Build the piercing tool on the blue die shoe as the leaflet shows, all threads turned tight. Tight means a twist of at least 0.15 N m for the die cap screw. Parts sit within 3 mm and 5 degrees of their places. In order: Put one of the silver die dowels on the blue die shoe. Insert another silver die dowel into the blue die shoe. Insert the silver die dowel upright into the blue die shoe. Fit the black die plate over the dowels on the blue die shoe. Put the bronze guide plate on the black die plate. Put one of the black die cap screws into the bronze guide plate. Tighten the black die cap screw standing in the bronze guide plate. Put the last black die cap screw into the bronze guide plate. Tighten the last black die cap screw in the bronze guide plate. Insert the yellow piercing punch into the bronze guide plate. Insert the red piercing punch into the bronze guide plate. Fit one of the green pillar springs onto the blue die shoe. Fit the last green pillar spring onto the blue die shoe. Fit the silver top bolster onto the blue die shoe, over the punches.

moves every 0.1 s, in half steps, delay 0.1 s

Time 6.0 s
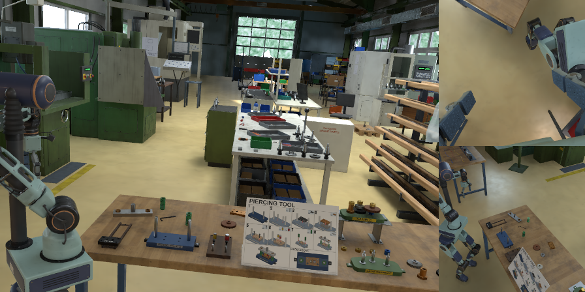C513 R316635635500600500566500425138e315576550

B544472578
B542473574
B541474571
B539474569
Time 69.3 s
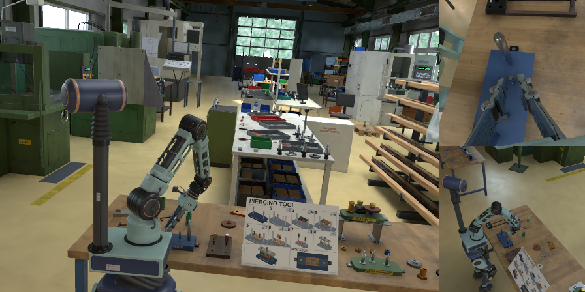C513 R455699686449585484469499595022e477570647

R488482497522490451479
R487488496522488446500
R488494497516488452500
R489500499512490461500
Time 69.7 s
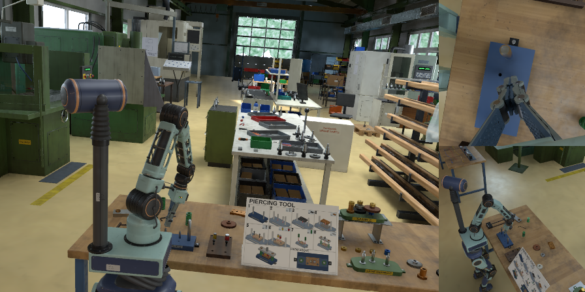C513 R453695685480598494462498592000e457558637

R491502500510494476500
R496500500505498489500
hold
hold
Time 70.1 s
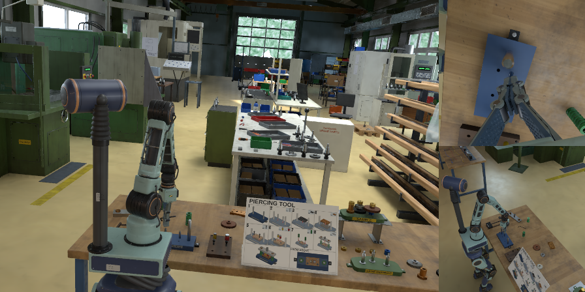C513 R451695685500600501457499590000e448555632

hold
R499504497
R499508497
R499512497
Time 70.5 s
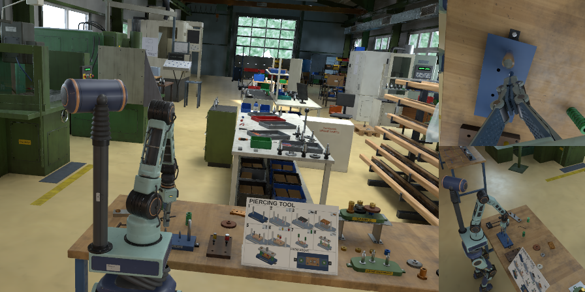C513 R451696685500600501457499590000e448555632

R501514498
R500514500
R500514500
R498516499
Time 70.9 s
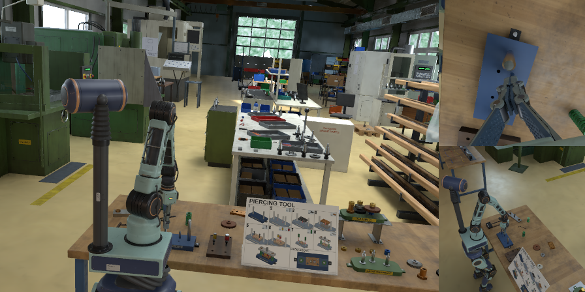C513 R451698685500600501457499590000e449556635

R499522497
R500526496
R500528496
R499528497
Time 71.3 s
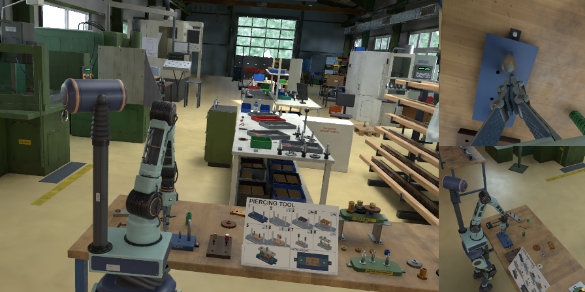C513 R451700685500600502457499590000e449556636

R500528496
R500530496
hold
hold
R500510496
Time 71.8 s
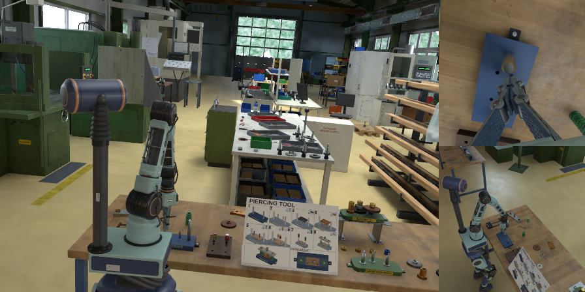C513 R451700685500600502457498590000e450556637

R500490496497500501539
R499472497
R500458500498500499540
R502456501498500499540
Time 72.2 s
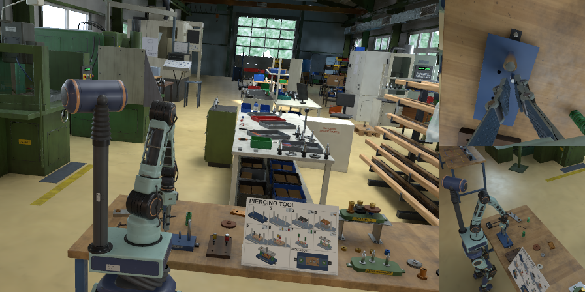C513 R451697684500600501457499590018e448556634

R500462500500500500540
R500478500500500500531
hold
hold
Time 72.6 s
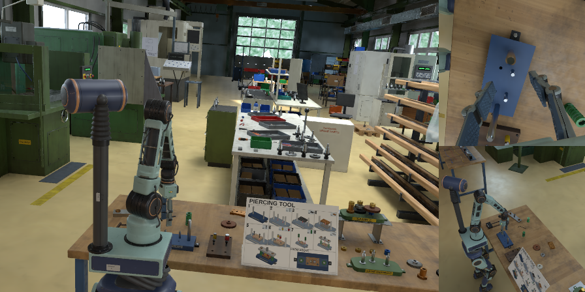C513 R451690684501600501457500590075e445553627

R500500500
hold
hold
hold
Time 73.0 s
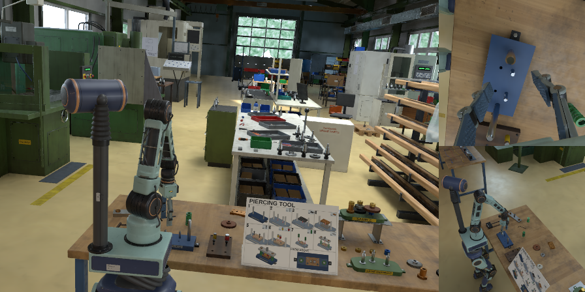C513 R451689684501600501457500590078e445553627

R480484495500504500500
R456468490500508500500
R426468482500514500500
R405482476499520502500
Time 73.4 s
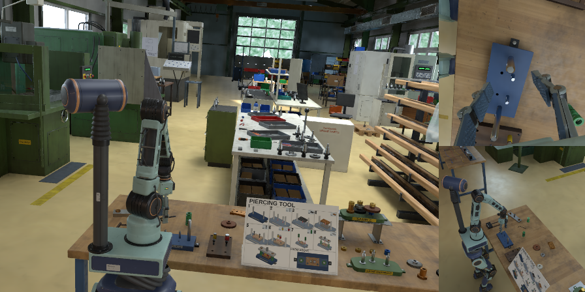C513 R444685683501600501461500592078e442552623

R394496475499524502500
R392504474499524502500
R392512474499526502500
R395518474499526502500
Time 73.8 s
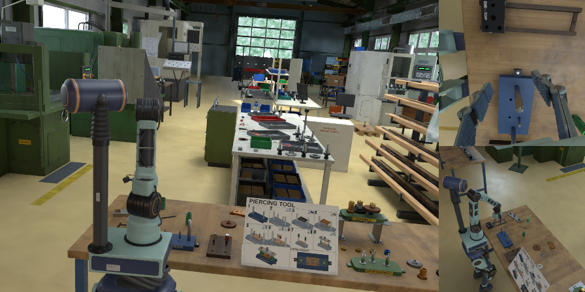C513 R422684677501600501478500597078e437552617

R394528475499526502500
R398538477501524503500
R406552479501522503500
R418560480498520504500
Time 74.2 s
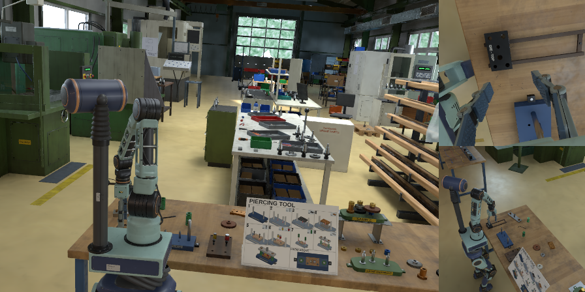C513 R400691671501600501496499600078e435553625

R446560487498516504500
R470556492499510502500
R488534497
hold
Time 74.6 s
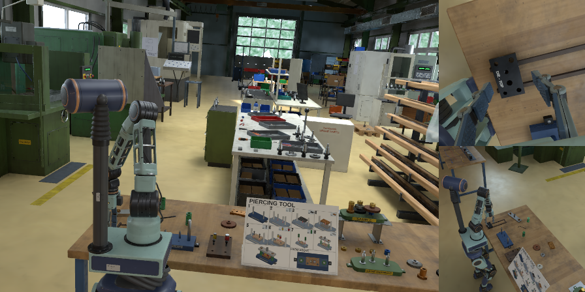C513 R389703668500600499506501600078e429558642

hold
R501500498
R499502497500502500500
R500506491
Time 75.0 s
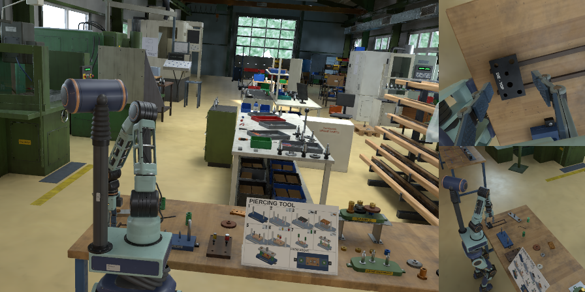C513 R389703668500600500507500600078e428559643

R500514487500502500490
R500530491
R499540497
R500532500
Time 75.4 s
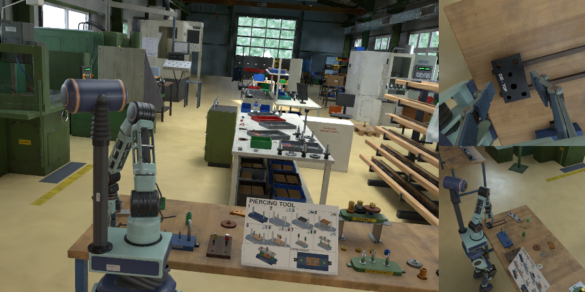C513 R389708666500600500508500600068e426560645

R500514500
hold
hold
R500500500500500500477
hold
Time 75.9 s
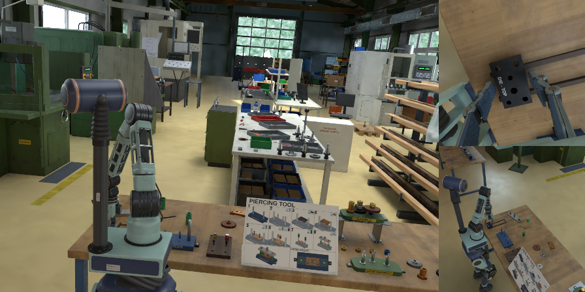C513 R389711666500600500508500600068e423562649

hold
hold
hold
hold
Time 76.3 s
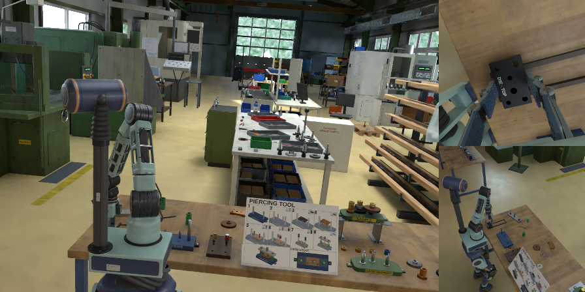C513 R389711666500600500508500600055e423562649

hold
hold
R502472501
R508442502
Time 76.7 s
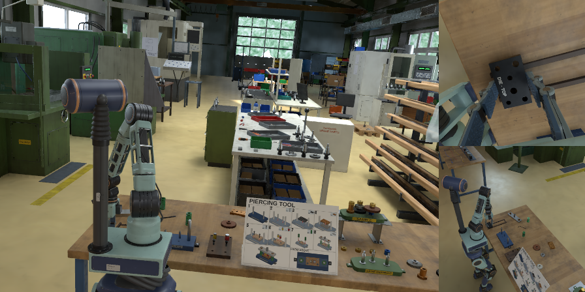C513 R389711666500600499508501600055e423562649

R524416505
R540404508
R559410511
R574422513
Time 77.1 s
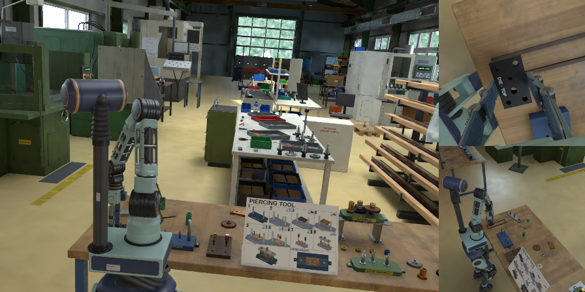C513 R396693668500600500508500600055e433555633

R583436516
R590444517
R596456518
R600464519
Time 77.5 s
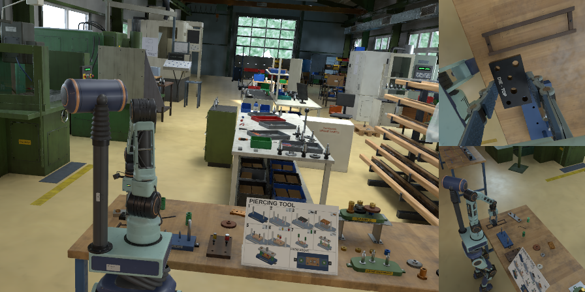C513 R414680671499600500508500600055e434551610

R604472519
R606478520
R608488521
R606500520
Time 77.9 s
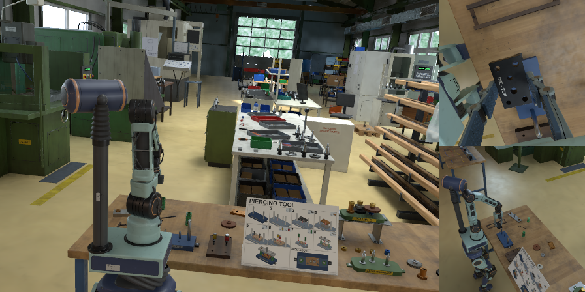C513 R437675676499600500508500600055e434551606

R602516518
R596534518
R563562513
R530582506
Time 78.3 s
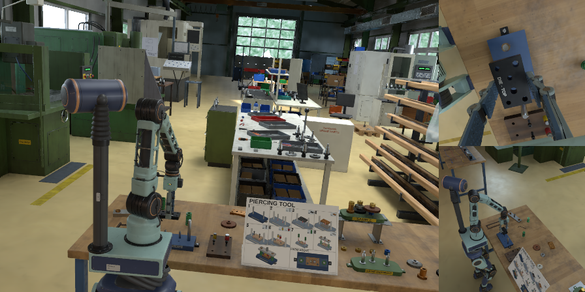C513 R457681680499600500508500600055e440552615

R510576503
R502556501
R500528500
hold
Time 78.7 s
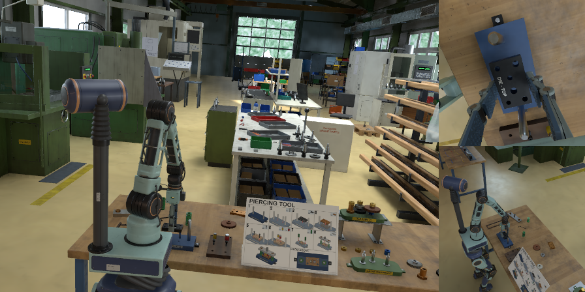C513 R459696680500600500508500600055e447554630

hold
R500498500
hold
R500500500
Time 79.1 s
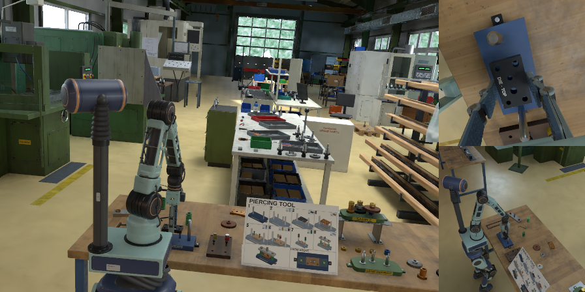C513 R459696680500600500508500600055e448555631

R500502500
R498504499502500501500
R498504499
R498504499
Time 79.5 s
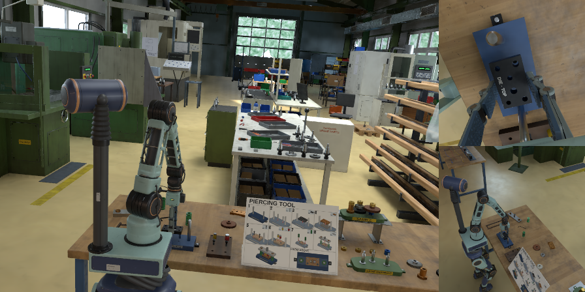C513 R459697680500600501508499600055e448555632

R500506500
R500508500
R500508500
R500506500
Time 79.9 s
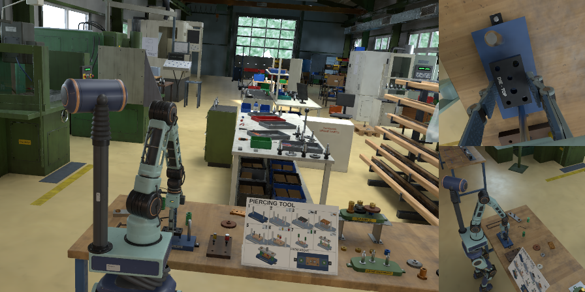C513 R459700680500600501508499600055e449556634

R502504501
R502506501
R502506501
R502506501
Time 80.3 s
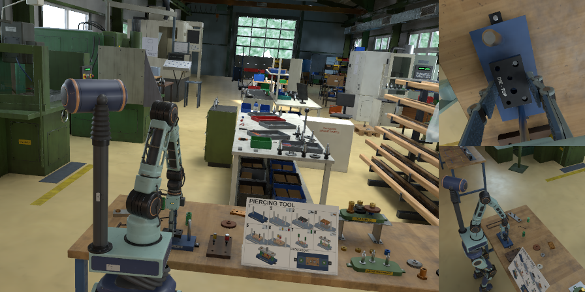C513 R459702680500600501508499600055e450556636

R502506501
R502506501
R502504501
R502506501
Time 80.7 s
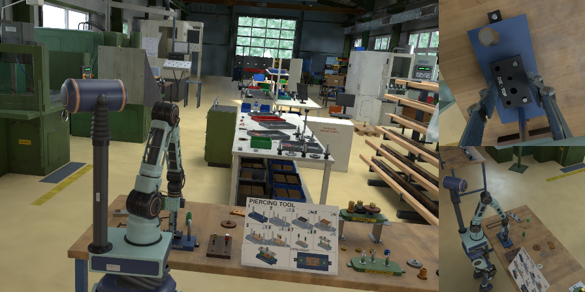C513 R460704680500600501508499600055e451557638

R502506501
R502506501
R500506500
R500506500
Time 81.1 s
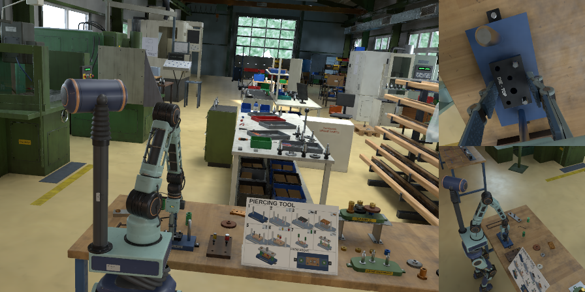C513 R460706680500600501508499600055e452558640

R500506500
R500506500
R500504500
hold
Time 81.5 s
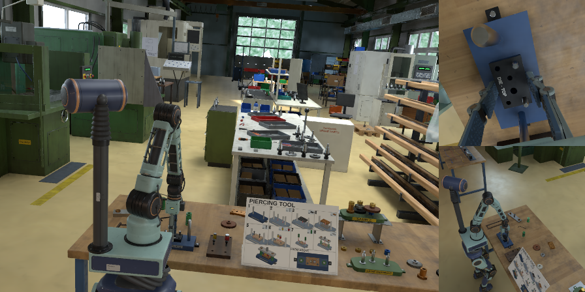C513 R460707680500600500508500600055e452559642

R500502500
hold
R500496500500500500500
hold
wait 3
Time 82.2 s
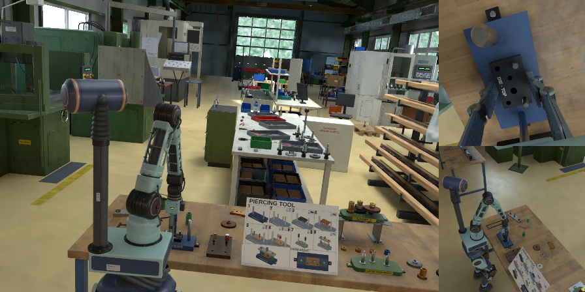C513 R460707680500600500508500600055e452559642

hold
R500500500500500500511
hold
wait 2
R502490501500502500500
